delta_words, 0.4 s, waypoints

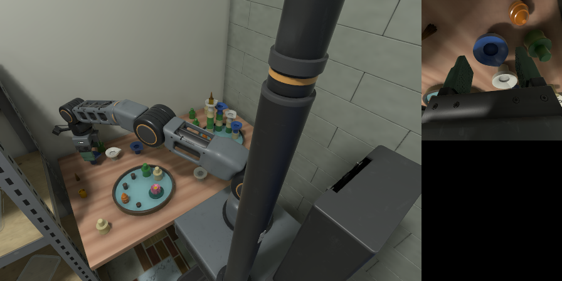R -447 640 669, -1 100 1, -14 -1 99, 66. Base. Camera 704, 2 65 76, 100 -4 0

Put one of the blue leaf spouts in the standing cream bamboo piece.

R down 18 close 23 B500500500
